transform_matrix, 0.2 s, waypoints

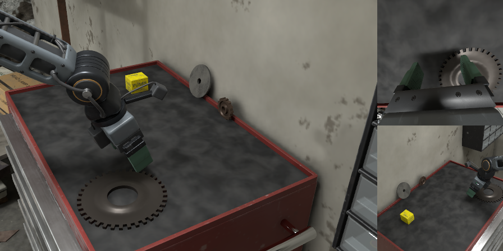R 580 -128 49, 38 4 -93, 7 -100 -1, 82. Camera 306 -772 525, 46 72 -52, 85 -52 2
matrix: 0.924 0.067 0.376 0.580 0.058 -0.998 0.035 -0.128 0.378 -0.011 -0.926 0.049; gripper: 0.082

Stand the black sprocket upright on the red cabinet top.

matrix: 0.991 0.022 0.132 0.545 0.022 -1.000 0.002 -0.141 0.132 0.001 -0.991 0.041
